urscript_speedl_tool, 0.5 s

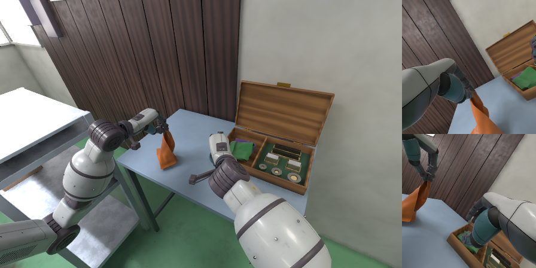R 22 512 536, -1 82 57, 3 -57 82, 44, tips 21 26 153, 30 90 154, 6 90 154. L -200 467 652, 30 83 48, -40 56 -73, 0, tips 19 -54 152, 30 -66 155, 5 -57 153. Base. Camera 1554, -5 61 79, 100 8 0

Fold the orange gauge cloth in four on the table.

speedl(in_tool([0.000, 0.000, 0.000, 0.00, 0.00, 0.00]), a=5) # right
rq_move(161) # right
set_thumb([0.000, 0.000, 0.000]) # right
set_index([0.000, 0.000, 0.000]) # right
set_middle([0.000, 0.000, 0.000]) # right
speedl(in_tool([0.052, -0.098, -0.053, -0.13, 0.01, 0.21]), a=5) # left
rq_move(255) # left
set_thumb([0.000, 0.000, 0.000]) # left
set_index([0.000, 0.000, 0.000]) # left
set_middle([0.000, 0.000, 0.000]) # left
set_base([0.000, 0.000, 0.000])
